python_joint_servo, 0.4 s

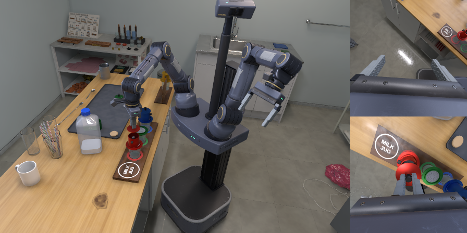R joints -29 44 -5 68 -15 78 42, 530 -21 225, 0 0 -100, -20 -98 0, 14. L joints 58 -22 3 81 19 88 -61, 274 459 469, 56 -4 -83, -8 -100 0, 110. Torso joints 577. Base. Camera 1010 888 992, -52 -63 -57, -80 60 6
right.servo_j([-0.513, 0.772, -0.082, 1.179, -0.261, 1.356, 0.726])
right.gripper.move(0.014)
left.servo_j([1.009, -0.387, 0.050, 1.417, 0.340, 1.529, -1.059])
left.gripper.move(0.110)
torso.move(0.577)
base.move(0.000, 0.000, 0.000)

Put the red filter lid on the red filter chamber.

right.servo_j([-0.500, 0.792, -0.086, 1.231, -0.264, 1.283, 0.730])
right.gripper.move(0.011)
